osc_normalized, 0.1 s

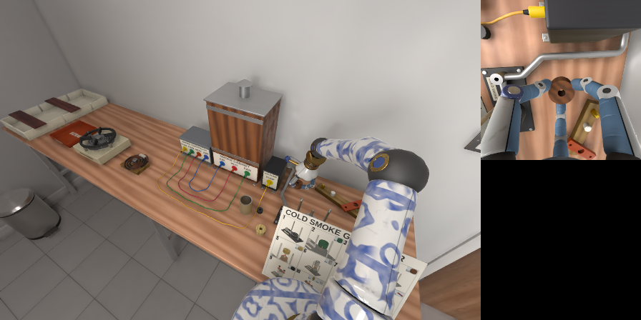R 636 -68 900, 17 12 -98, 54 -84 -1, 35, tips 0 -25 146, 22 13 146, -22 13 146. Base. Camera 23 156 1609, 73 4 -69, 6 -100 0

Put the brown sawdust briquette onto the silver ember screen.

[-0.085, -0.024, 0.121, -0.025, -0.051, -0.081, 0.71, 0.000, 0.000, 0.000, 0.000, 0.000, 0.000, 0.000, 0.000, 0.000, 0.000, 0.000, 0.000]
